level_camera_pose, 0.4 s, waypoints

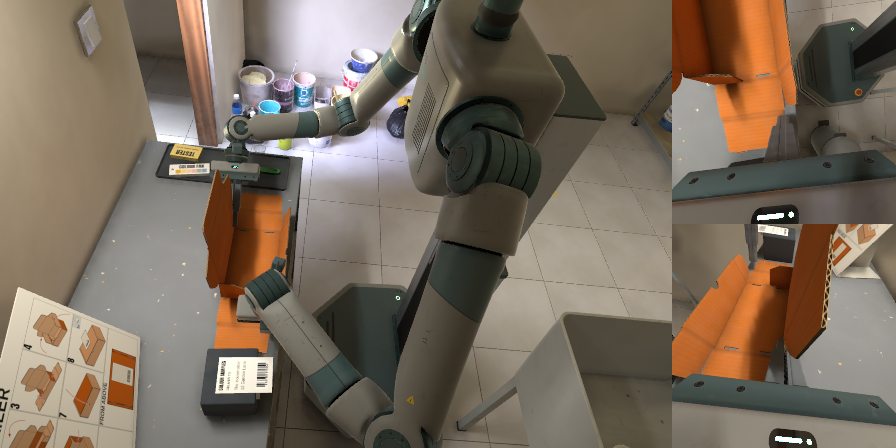R -177 974 794, 1 65 -76, -100 1 -1, 2. L -44 976 485, -1 98 22, 100 0 1, 0. Base. Camera 1012, 9 76 64, 99 -12 0
R456743449501565424400501499002 L489744371499598522600500501000 B500500500

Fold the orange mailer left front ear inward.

R456744448501565424400500499000 L502745379500598520600500501000
